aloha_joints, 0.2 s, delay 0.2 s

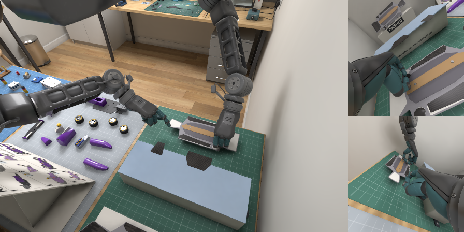R joints -25 27 -61 115 -59 -69 85, 200 -56 901, 19 -1 -98, 98 -7 19, 0, tips 33 78 95, 29 110 121, 6 40 64, -10 38 58. L joints 56 18 -102 68 109 -28 -64, 457 -39 882, 1 -7 -100, 1 100 -7, 0, tips 18 -37 107, 19 -57 108, 7 -44 71, -10 -40 66. Torso joints 731. Base. Camera 468 -461 1470, -27 62 -74, 92 38 -2
[0.985, 0.315, -1.788, 1.182, 1.897, -0.495, -1.110, 0.00, 0.018, -0.037, 0.107, 0.019, -0.057, 0.108, 0.007, -0.044, 0.071, -0.010, -0.040, 0.066, -0.436, 0.480, -1.069, 2.002, -1.024, -1.196, 1.478, 0.00, 0.033, 0.078, 0.095, 0.029, 0.110, 0.121, 0.006, 0.040, 0.064, -0.010, 0.038, 0.058, 0.731, 0.000, 0.000, 0.000]

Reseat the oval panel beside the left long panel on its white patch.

[0.986, 0.315, -1.791, 1.186, 1.893, -0.492, -1.103, 0.00, 0.018, -0.037, 0.107, 0.019, -0.057, 0.108, 0.006, -0.044, 0.074, -0.010, -0.040, 0.066, -0.436, 0.480, -1.069, 2.002, -1.024, -1.196, 1.478, 0.00, 0.033, 0.078, 0.094, 0.029, 0.110, 0.121, 0.006, 0.040, 0.064, -0.010, 0.038, 0.058, 0.731, 0.000, 0.000, 0.000]
